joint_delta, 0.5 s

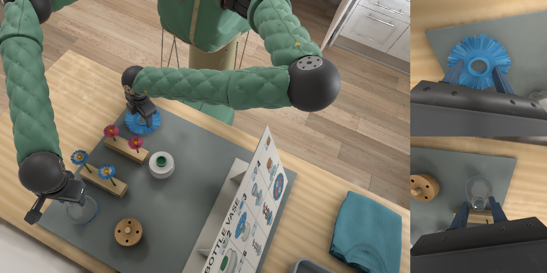R joints 100 1 -103 57 -75 85 29, 940 171 973, 0 0 -100, 42 -91 0, 44. L joints 118 37 -127 129 95 -62 69, 578 115 879, 0 0 -100, 26 97 0, 63. Torso joints 587. Base. Camera 976 545 1807, -44 -20 -88, -55 83 9

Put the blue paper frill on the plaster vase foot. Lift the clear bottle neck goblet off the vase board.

R499499499498500500499460 L498500499498499502499460 T501 B500500500
